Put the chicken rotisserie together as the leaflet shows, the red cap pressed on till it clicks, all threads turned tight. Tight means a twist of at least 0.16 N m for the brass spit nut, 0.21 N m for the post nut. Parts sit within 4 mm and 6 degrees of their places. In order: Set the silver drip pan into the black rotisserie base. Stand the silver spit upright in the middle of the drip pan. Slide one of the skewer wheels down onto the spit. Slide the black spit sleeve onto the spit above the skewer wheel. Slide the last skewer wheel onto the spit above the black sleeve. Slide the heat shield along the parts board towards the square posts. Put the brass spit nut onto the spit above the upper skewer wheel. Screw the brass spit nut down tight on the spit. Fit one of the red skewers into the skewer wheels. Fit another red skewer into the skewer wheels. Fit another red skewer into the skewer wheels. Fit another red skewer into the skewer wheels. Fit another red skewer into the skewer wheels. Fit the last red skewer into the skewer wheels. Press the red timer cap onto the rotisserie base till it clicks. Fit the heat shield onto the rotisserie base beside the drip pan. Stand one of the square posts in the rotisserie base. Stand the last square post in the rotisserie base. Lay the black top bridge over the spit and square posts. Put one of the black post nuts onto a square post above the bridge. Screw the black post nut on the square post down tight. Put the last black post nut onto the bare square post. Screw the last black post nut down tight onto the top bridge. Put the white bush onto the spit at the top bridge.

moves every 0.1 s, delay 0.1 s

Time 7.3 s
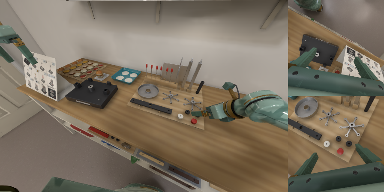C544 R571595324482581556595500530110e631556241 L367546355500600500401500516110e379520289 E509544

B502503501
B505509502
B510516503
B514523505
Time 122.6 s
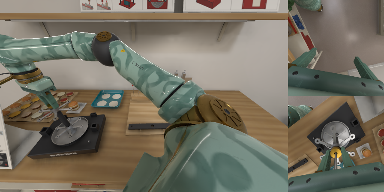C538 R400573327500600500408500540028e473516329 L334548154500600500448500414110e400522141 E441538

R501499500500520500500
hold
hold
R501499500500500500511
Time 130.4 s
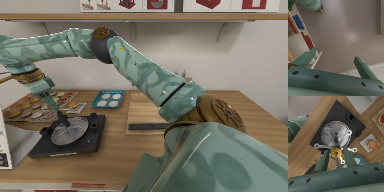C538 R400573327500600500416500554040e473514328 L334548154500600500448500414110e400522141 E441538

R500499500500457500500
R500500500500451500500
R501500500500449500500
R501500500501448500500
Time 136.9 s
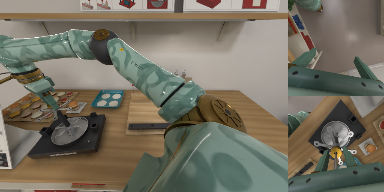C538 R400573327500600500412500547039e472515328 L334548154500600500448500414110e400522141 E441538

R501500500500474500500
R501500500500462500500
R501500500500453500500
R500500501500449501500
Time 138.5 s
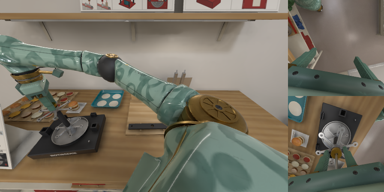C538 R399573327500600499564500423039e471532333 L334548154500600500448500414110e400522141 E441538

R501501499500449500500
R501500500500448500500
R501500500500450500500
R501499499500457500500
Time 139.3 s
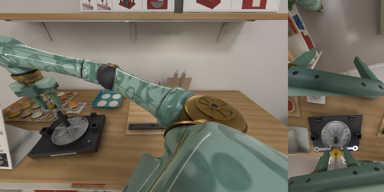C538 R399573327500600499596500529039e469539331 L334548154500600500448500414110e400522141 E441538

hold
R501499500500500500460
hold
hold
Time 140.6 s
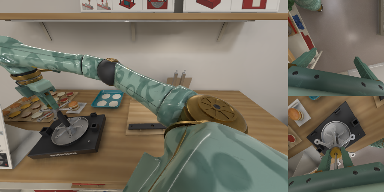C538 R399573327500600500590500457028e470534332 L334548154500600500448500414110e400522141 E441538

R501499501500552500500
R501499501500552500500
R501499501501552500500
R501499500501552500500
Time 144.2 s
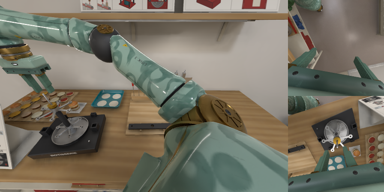C538 R402553330500600501400500505040e473513328 L334548154500600500448500414110e400522141 E441538

R535500535503507499500e532498530
R538507537503508500500e537499532
R539513536503508500500
R540516534504508499500
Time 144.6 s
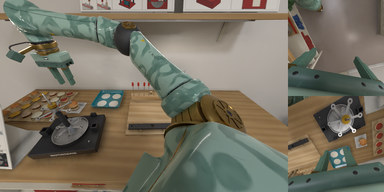C538 R417554345500600505401499515040e486511339 L334548154500600500448500414110e400522141 E441538

R539519533504508498500
R538521532503508499500
R538523531503508499500
R538524530503508499500
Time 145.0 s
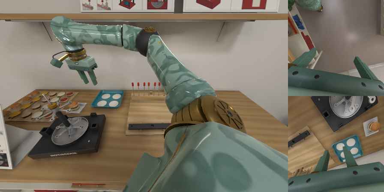C538 R434563360502599510404499526040e503514350 L334548154500600500448500414110e400522141 E441538

R538525529503508498500
R537525529503507498500
R534524526503506499500
R530522522503506499500
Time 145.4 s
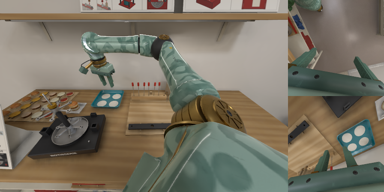C538 R449574372505599514407500537040e517521356 L334548154500600500448500414110e400522141 E441538

R522517516502504499500
R514511511
R507505505
hold
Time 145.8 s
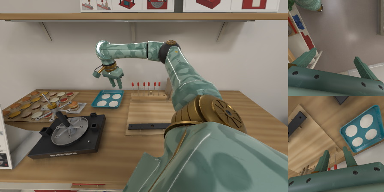C538 R458581378507599516409500541040e526526358 L334548154500600500448500414110e400522141 E441538

hold
R500499500
hold
B503502496
B507506488
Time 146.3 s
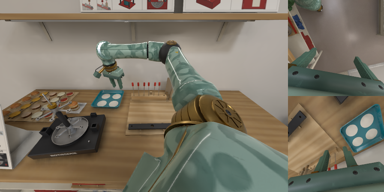C538 R458581379507598516409500541040e526526358 L334548154500600500448500414110e400522141 E441538

B512510479
B516513471
B520516465
B523518460
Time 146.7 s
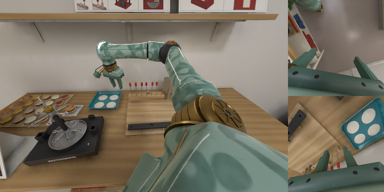C538 R458581379507598516409500541040e525526358 L334548154500600500448500414110e402522140 E441538

R500500500500501500500 B525520456
B526521454
B527521454
B526520455
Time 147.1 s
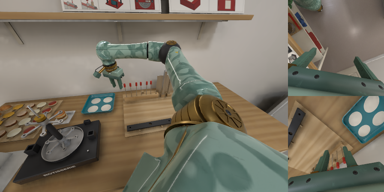C538 R458581379507598516409500542040e525526358 L334548154500600500448500414110e403522139 E441538

B524518459
B520516464
B517513471
B512510478
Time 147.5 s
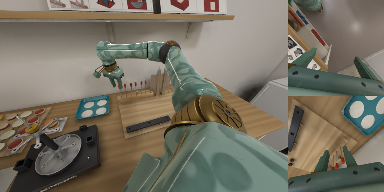C538 R458581379507598516409500542040e526526358 L334548154500600500448500415110e402522140 E441538

B508506486
hold
R502499500
hold
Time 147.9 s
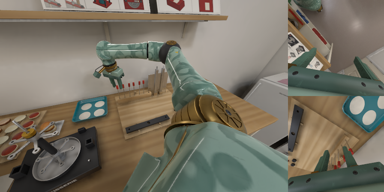C538 R458581379507598516409500542040e526526358 L334548154500600500448500414110e400522141 E441538

hold
hold
hold
hold
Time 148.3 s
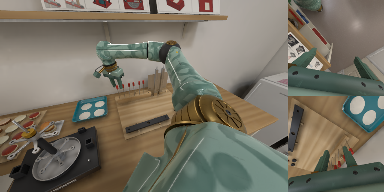C538 R458581379507598516409500542040e526526358 L334548154500600500448500414110e400522141 E441538

hold
E511501
E534504
E560506
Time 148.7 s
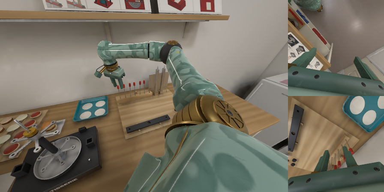C538 R461581379507598516410500544040e529526357 L332548158500600500446500416110e398522143 E442538

E573507
E563506
hold
hold
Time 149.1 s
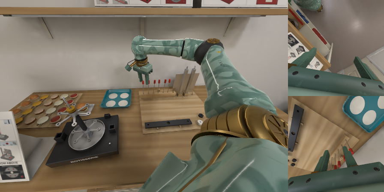C539 R503580384511598513425500566040e562525344 L319548205500600500426500433110e378521173 E458540

hold
hold
hold
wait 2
R499494510500504500488
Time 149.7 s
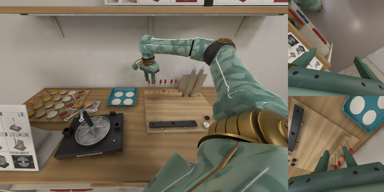C540 R509580384512598513428500569040e566525342 L318548212500600500423500436110e376521178 E460540

R497489521500509500500
R495493530500513500500
R495499534500515500500
R496504529501512500500
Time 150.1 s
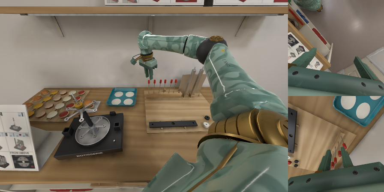C540 R507578393514599510439500579028e559524343 L318548212500600500423500436110e376521178 E460540

R497507520501508500500
R499505510
hold
hold
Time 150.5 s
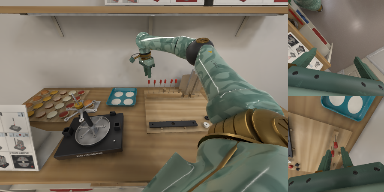C540 R506580401514599509447500585028e550525345 L318548212500600500423500436110e376521178 E460540

hold
R501508500
R503517501
R504522501
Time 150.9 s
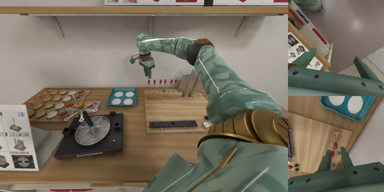C539 R506582401514598509447500585028e551526345 L318548212500600500423500436110e376521178 E460540

R504521501
R503518501
R502514501
R502507501
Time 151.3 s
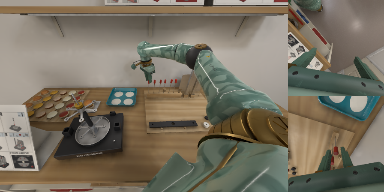C540 R508591402514599509447500585028e551530346 L318548212500600500423500436110e376521178 E460540

R501502500
hold
R500500499500500500472
hold
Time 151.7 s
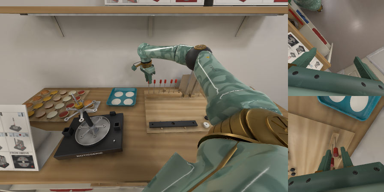C540 R508592402514599510447500585028e552531346 L318548212500600500423500436110e376521178 E460540

hold
hold
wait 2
R500490500
R500480499
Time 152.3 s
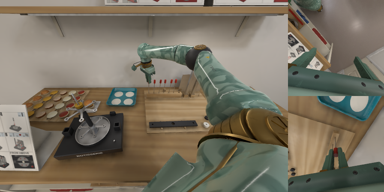C540 R508592402515598509447500585012e552531346 L318548212500600500423500436110e376521178 E460540

R500473499
R500471499
R500471499
R499474497
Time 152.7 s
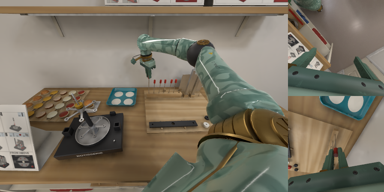C540 R508580401514599510447499585012e551527345 L318548212500600500423500436110e376521178 E460540

R495483485
R491492471
R487497458
R483498450500499500500
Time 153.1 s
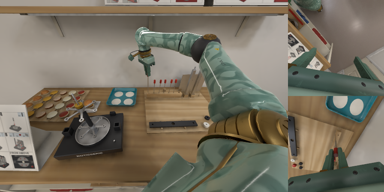C540 R505574393515598510447499585012e554522344 L318548212500600500423500436110e376521178 E460540

R480499448499494500500
R478499448499488500500
R475498449499484501500
R472497451499483501500
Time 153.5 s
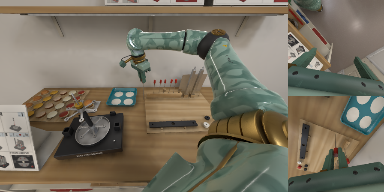C540 R496574371513598512437499578012e558519342 L318548212500600500423500436110e376521178 E460540

R469495453498482500500
R466492455498482500500
R462487460499482501500
R459482467499482501500
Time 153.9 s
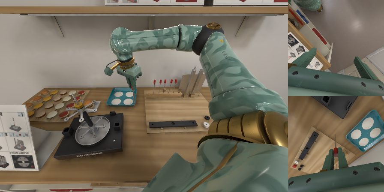C540 R482571352510599514419500558012e551515342 L318548212500600500423500436110e376521178 E460540

R457476476499482501500
R456472484499482500500
R456468494500482500500
R457465502500482501500
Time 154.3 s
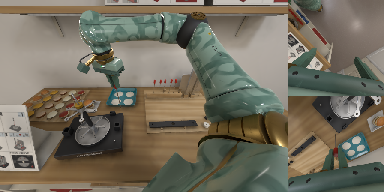C540 R463560343506599515406501535012e535509339 L318548212500600500423500436110e376521178 E460540

R459463508500482501500
R460463511500482501500
R460464511500482501500
R460466507500483501500
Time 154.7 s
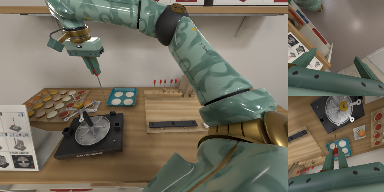C540 R445545347501599514400500508012e518505333 L318548212500600500423500436110e376521178 E460540

R463473497501486500500
R466482486501489500500
R471491476
R475498470501498501500
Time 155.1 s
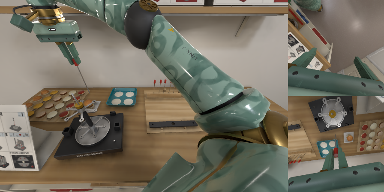C540 R430535344499599514401500489012e499504321 L318548212500600500423500436110e376521178 E460540

R482501474
R490502481
R496501490
hold
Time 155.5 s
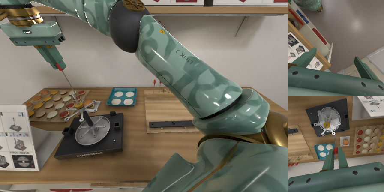C539 R423535334498599515401500488012e492504314 L318548212500600500423500436110e376521178 E460540

hold
R505505503499500500500
R508510506
R507511506
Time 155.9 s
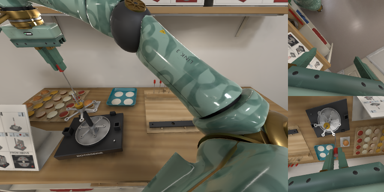C539 R424537334498599514401499488012e492505315 L318548212500600500423500436110e376521178 E460540

R503509502
R501505499
hold
hold
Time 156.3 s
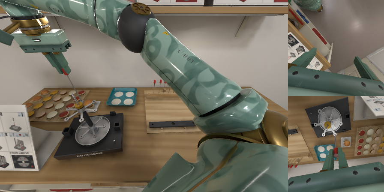C540 R425540335498599514401500488012e495506319 L318548212500600500423500436110e376521178 E460540

hold
R500510500
R500521499
R499531499
R499537499
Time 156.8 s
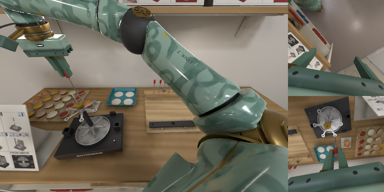C539 R424545335498599514401500488012e496508321 L318548212500600500423500436110e376521178 E460540

R498540499
R498539498
R499535498
R499529499
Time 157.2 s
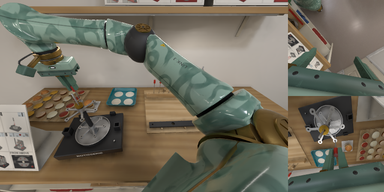C540 R423561335498599514401500488012e497516326 L318548212500600500423500436110e376521178 E460540

R500521499
R500516499
R499512498
R498509498
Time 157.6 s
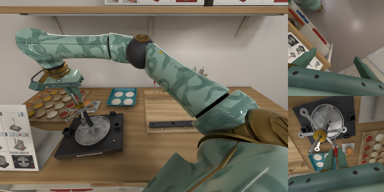C540 R423572334498599514401499488012e497521328 L318548212500600500423500436110e376521178 E460540

R498505498
hold
hold
hold
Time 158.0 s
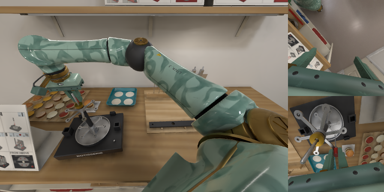C540 R422574334498599514401500488012e496523328 L318548212500600500423500436110e376521178 E460540

R501499499500500500516
hold
hold
hold
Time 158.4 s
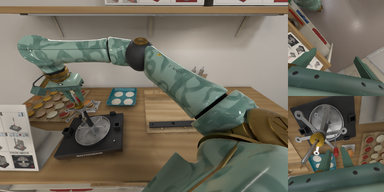C540 R422574334498599514401500488028e496522328 L318548212500600500423500436110e376521178 E460540

R500494499
R500483498
R504476499
R510477503
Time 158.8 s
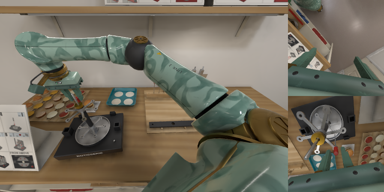C540 R422571333498599514401499488028e496521327 L318548212500600500423500436110e376521178 E460540

R520480512
R532482521
R540484527500503500500
R545487528500508499500
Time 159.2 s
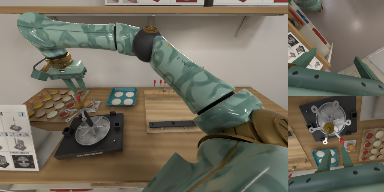C539 R430562338498599514401499488028e504515331 L318548212500600500423500436110e376521178 E460540

R547491527500512499500
R548494526500513500500
R549499526500513500500e543500514
R550504525500514499500e543504512
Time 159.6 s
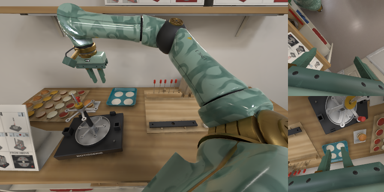C539 R450558350500599515400499503028e522512338 L318548212500600500423500436110e376521178 E460540

R550509524501514499500
R548514524501514499500
R547518524500514499500
R545520526500514499500
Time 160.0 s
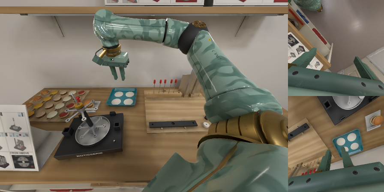C540 R470562360503599515403499523028e541514342 L318548212500600500423500436110e376521178 E460540

R543520527500513499500
R542519529501513499500
R541518532501514500500
R539517534501514500500
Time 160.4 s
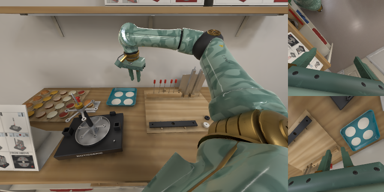C540 R489570372507599515409500542028e555520343 L318548212500600500423500436110e376521178 E460540

R538515536501513499500
R537513538501513499500
R534510537501512500500
R530507535500511500500
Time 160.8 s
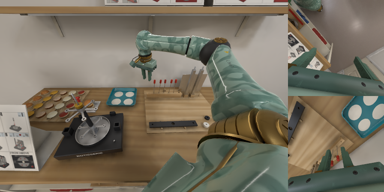C540 R506577387510599514420500560028e563525343 L318548212500600500423500436110e376521178 E460540

R524505529501508499500
R516503521
R509501512
R504499505
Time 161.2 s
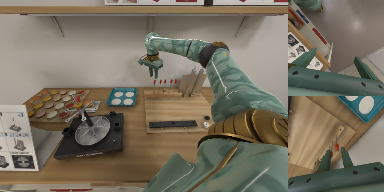C540 R516580400512598513427500569028e563528343 L318548212500600500423500436110e376521178 E460540

R501499501
hold
hold
hold
R500508500
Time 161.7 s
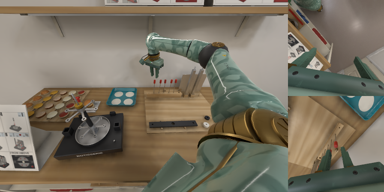C540 R517580401512598513427500568028e563528343 L318548212500600500423500436110e376521178 E460540

R501517501
R502521502
R502520502
R502517501
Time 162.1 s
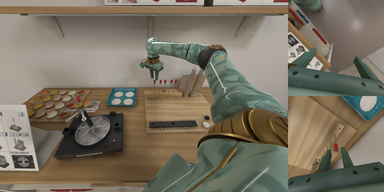C540 R518586402512598513427500568028e563531344 L318548212500600500423500436110e376521178 E460540

R502514501
R502508501
R501502500
hold
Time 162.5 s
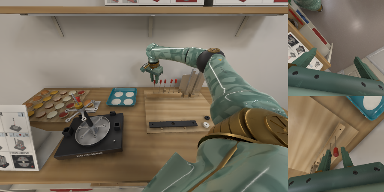C540 R518592402512598513427500568028e563533344 L318548212500600500423500436110e376521178 E460540

R500499499500500500471
hold
hold
hold
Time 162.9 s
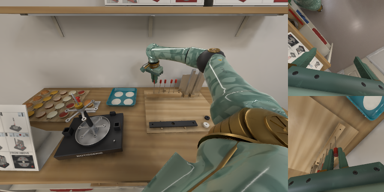C540 R518592402512598513427500568013e563533344 L318548212500600500423500436110e376521178 E460540

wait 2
R500490500
R500480499
R500473499
R500472499
